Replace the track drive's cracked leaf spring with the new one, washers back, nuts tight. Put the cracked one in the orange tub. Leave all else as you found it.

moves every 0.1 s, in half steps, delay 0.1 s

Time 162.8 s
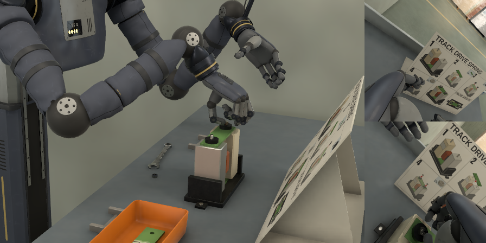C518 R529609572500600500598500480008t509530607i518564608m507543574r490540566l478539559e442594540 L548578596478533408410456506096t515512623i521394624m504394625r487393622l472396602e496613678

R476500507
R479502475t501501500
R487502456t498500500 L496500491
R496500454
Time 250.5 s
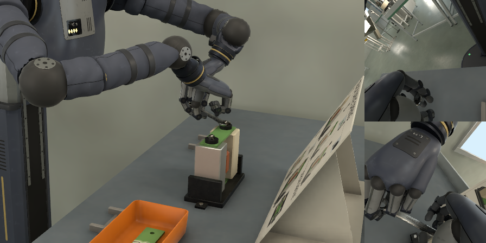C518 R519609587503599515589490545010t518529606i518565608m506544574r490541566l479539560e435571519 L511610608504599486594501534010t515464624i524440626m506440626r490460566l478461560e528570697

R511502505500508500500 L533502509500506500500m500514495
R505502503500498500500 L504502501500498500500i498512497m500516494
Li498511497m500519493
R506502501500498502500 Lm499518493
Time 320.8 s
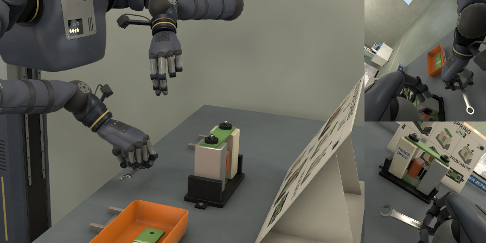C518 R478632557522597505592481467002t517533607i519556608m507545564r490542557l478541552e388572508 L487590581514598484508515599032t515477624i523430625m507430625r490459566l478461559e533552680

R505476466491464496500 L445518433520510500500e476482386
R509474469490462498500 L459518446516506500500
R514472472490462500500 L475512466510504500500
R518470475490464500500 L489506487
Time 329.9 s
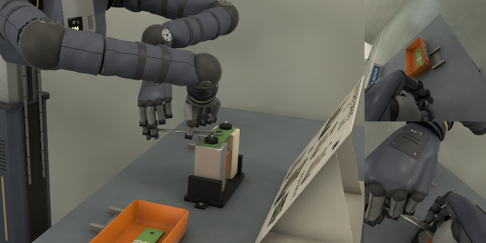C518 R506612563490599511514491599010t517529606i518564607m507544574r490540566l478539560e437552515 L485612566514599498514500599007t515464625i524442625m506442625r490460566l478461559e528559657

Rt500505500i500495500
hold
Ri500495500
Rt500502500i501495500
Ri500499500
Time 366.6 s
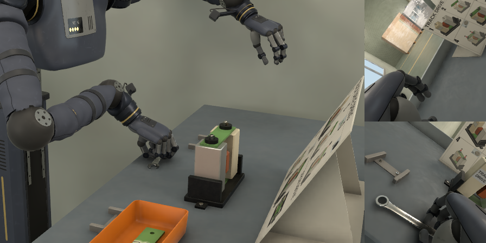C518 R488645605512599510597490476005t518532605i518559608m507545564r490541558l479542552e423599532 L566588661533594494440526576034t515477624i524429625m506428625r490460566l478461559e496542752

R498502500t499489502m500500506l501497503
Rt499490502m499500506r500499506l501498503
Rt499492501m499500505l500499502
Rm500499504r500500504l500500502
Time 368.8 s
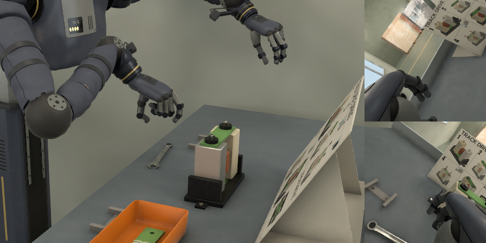C518 R488618605512599509597490476039t515509616i515584616m506543574r490540566l478539559e433592531 L566588662533594494440526576034t515477624i524429625m506428625r490460566l478461559e495542752

hold
R502500500
L498500498
R500500498
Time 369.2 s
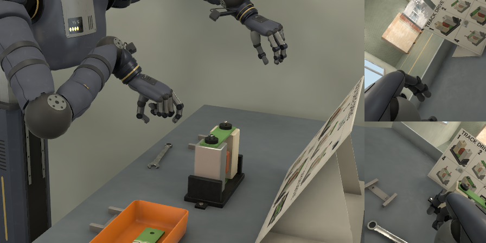C518 R488618605512599509597490476039t515509616i515584616m506543574r490540566l478539559e433592531 L566588662533594494440526576034t515477624i524429625m506428625r490460566l478461559e495542752

hold
hold
hold
hold
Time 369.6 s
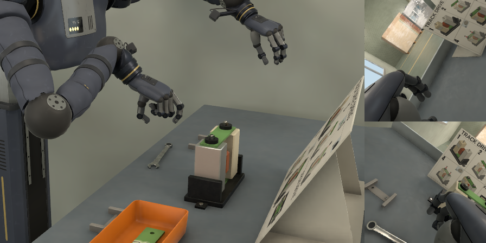C518 R489618604512599509597490476039t515509616i515584616m506543574r490540566l478539559e433592531 L566588661533594494440526576034t515477624i524429625m506428625r490460566l478461559e496542752

hold
hold
hold
hold
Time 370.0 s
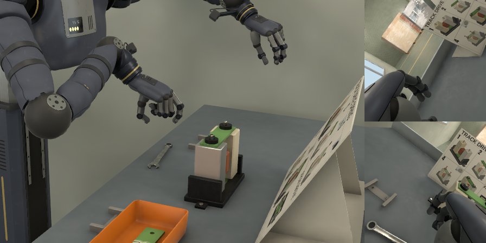C518 R489618605512599509597490476039t515509616i515584616m506543574r490540566l478539559e433592531 L566588661533594494440526576034t515477624i524429625m506428625r490460566l478461559e496542752

hold
hold
hold
hold
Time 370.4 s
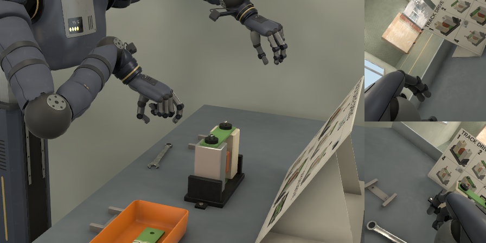C518 R489618605512599509597490476039t515509616i515584616m506543574r490540566l478539559e433592531 L566588661533594494440526576034t515477624i524429625m506428625r490460566l478461559e496542752

done
